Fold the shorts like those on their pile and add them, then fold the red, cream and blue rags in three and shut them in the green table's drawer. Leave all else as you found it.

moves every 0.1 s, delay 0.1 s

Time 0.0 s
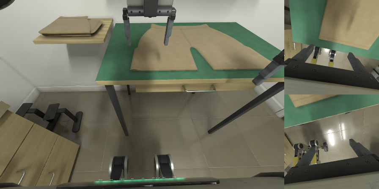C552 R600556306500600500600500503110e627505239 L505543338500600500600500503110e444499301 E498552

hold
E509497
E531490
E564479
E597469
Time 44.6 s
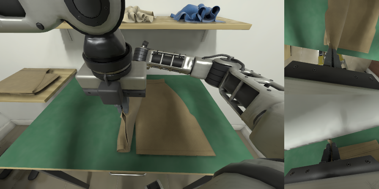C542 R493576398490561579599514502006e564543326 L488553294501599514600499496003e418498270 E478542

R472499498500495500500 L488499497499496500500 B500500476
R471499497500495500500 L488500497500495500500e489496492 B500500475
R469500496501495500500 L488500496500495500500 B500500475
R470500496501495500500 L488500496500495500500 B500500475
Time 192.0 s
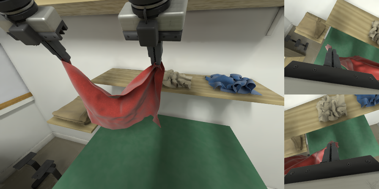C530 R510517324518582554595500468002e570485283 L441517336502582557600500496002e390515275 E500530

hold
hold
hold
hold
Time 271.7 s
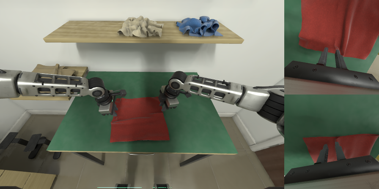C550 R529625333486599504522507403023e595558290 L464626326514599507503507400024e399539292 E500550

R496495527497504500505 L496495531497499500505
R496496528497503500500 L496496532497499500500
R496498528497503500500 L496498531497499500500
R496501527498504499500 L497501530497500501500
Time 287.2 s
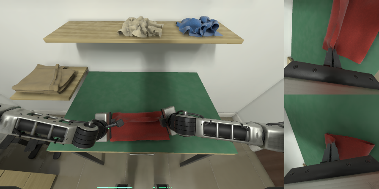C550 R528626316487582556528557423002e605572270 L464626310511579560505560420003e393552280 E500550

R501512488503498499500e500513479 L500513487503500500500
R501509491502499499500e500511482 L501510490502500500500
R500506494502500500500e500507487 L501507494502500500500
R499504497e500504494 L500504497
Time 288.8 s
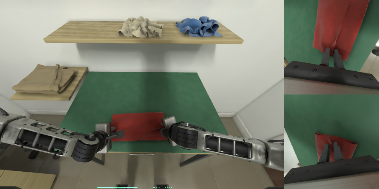C550 R528632307487585552531553421014e605578261 L464632301511582556505556417014e393557279 E500550

R500500488493500500500 L501500488493500500500
R501499484491500500500 L501499486490500500500
R501498483489500500500 L500497484489500500500e499491504
R501496483488500500503 L500496484488500500503
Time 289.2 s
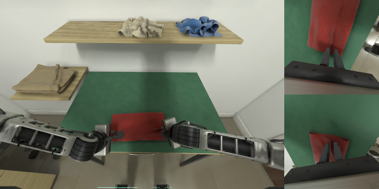C550 R529632302487590542531544416014e605578261 L465632296511588546505546411014e393556279 E500550

R500493486488499500500 L500494487488500500500
R501491489488498499503 L500491491489500500504
R503489494491496499500 L499490495491500500500
R505488497493494499504 L498488498493500500505
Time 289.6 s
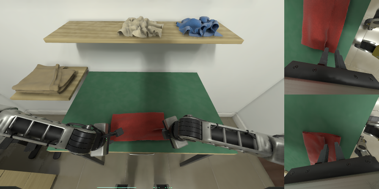C550 R529628296487596526533529410020e606576263 L465628291511594531505531405021e392551280 E500550

R509487500494492498500e507486509 L497487500494500500500
R512486501494492498504e509484508 L495486502494500500503
R513486502495492498500e510484506 L494485504494500500500
R514486503495493498500 L494485504495500500500
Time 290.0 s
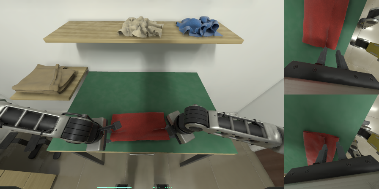C550 R533622296487598516543520412028e609570266 L463623291511597522505522403029e390545280 E500550

R512488504496495498500 L496489504497500500500
R508492504497497499500 L497493504498500500500
R504497502
R502499501500499500500 L499499501
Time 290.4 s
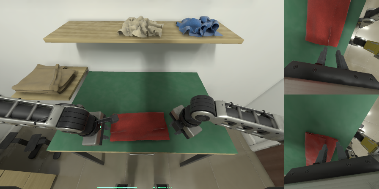C550 R537618298488599510550515414028e612565267 L461618293511598518505518402029e387540279 E500550

R500500500
hold
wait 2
B497500500
B488500500
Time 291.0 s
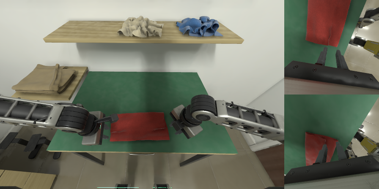C550 R538618298488599510550515415028e612565267 L461618293511598518505518402029e387540279 E500550

B474500500
B461500501
B450500501
B442500501
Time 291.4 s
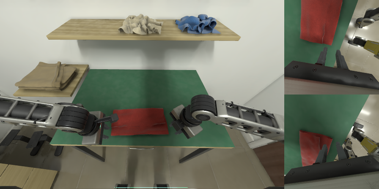C550 R537618297488599510550515415028e612565267 L461618293511598518505517402029e387540279 E500550

B437500501
B436500501
B438500501
B443500501
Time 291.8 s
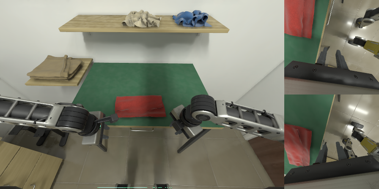C550 R537618298488599510550515415028e612565268 L461618293511598518505518402029e387540279 E500550

B451500501
B461500501
B474500501
B487500500
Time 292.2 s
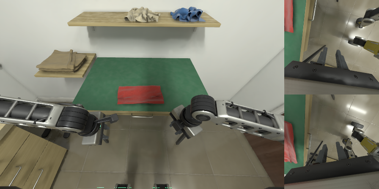C550 R537618298488599511550515415028e612565268 L461618293511598518505518402029e387540279 E500550

hold
hold
hold
hold
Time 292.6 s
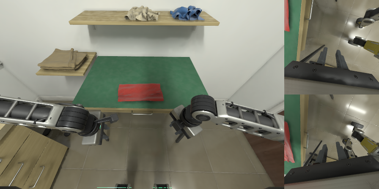C550 R537618298488599510550515415028e612565267 L461618293511598518505518402029e387540279 E500550

hold
hold
R500499504500498499503 L502503502502500500500
R500498509501496499500 L505507505505501499503
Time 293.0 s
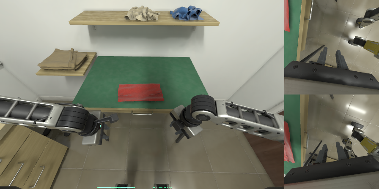C550 R537618298488599510550515415028e612565267 L461618293511598518505518402029e387540279 E500550

R501497517502493498500 L509513508508502498500
R501497523502490497500 L512516511512503498500
R501497527502488496500 L514519514514503497500
R501497530503487496504 L515520516515503497500
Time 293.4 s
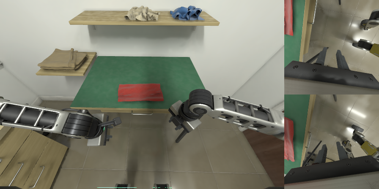C550 R538617304490599511559515420031e610564271 L464623296514595529503529404032e390545280 E500550

R500497531503487496500 L515519516515503497500
R500498532503487496500 L515518516516503496500
R500499533503486496500 L515518517516503496500
R500499533503486496503 L515518517515503497500
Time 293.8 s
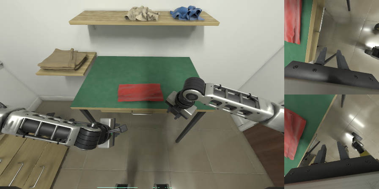C550 R538616317493599513574514434035e606563277 L471631303520585548500549413032e394555281 E500550

R500499533503487496500 L514517517515503497500e514521500
R500499534503487496500 L514517517516503497500
R500500534503487496500e489492515 L514516517516503497500
R499500535504487497504 L514515517515503497500
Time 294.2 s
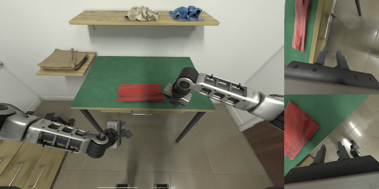C550 R538615331496599516586511450038e601561284 L477639311525571565499568426032e400564281 E500550

R498502536504487497500 L513515518515503497500
R497505536504486497500 L513515518515503498500
R496507537504486498500 L513514518514503499500
R495508538504486498503 L513514519514503499500
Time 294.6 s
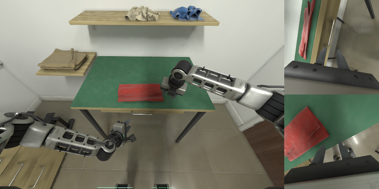C550 R537617347497598520595509469042e594559290 L483645318531554578499582443032e407574279 E500550

R494510539504486498500 L512514519514503498500
R493512539504487498500 L512513518514503498500e525516499
R493513537504488498500 L511511518514502498500e527514500
R493512534503488498500 L510510516512502499500
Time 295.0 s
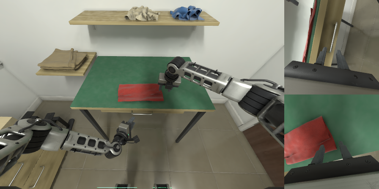C550 R535621363495597524599507489045e584559296 L488651326536536586499592461032e417581278 E500550

R494510526503491499500 L507508512509502499500
R496507517502494499503 L505505508506501499500
R498503509 L503503504
L501501502501500500500
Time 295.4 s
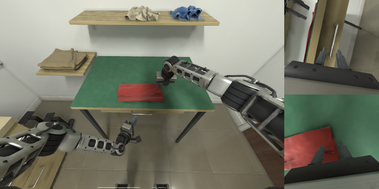C550 R532625374494596527600505503049e574559299 L492655332538523589500597475032e426586277 E500550

hold
hold
hold
hold
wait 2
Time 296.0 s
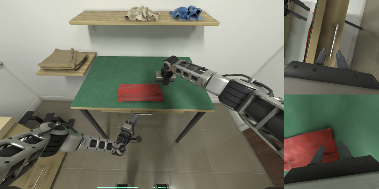C550 R532625375494596527600505504048e572559300 L492655332538522590500597476032e427586277 E500550

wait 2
L501500504
L503501508
L506503513
L507504517
L508504519
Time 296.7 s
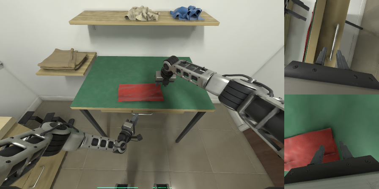C550 R532625375494596527600505504048e573559300 L493656335538522590500597476032e429586278 E500550

L507504519
L506504514
L505503509
L502502505
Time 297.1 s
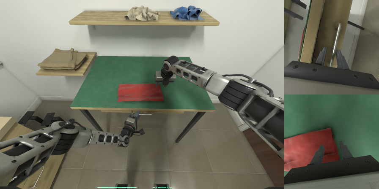C550 R532625375494596527600505504048e573559300 L496657343539522590500597476032e435587279 E500550

hold
hold
hold
L500500499500500501469
L500500499499501501500
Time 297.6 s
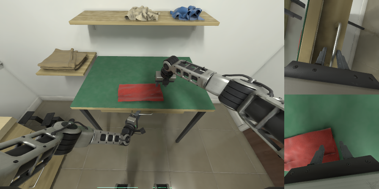C550 R532625375494596527600505504048e573559300 L497658344538522590500597476032e437587279 E500550

hold
L500495502501500500500
hold
hold
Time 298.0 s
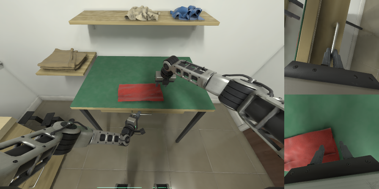C550 R532625375494596527600505504048e573559300 L497659343539524589499597474010e436587278 E500550

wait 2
L500495501
L500494499
L500494497502500500500
L501493495
L501493494503499500500
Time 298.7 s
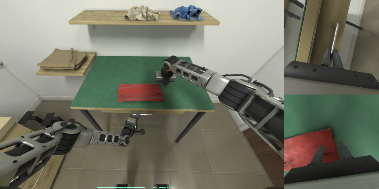C550 R532626375494596527600505504048e573559299 L497659342539524589499597474010e436587278 E500550

L501492495
L501492495
L501491495
L501491496503500500500
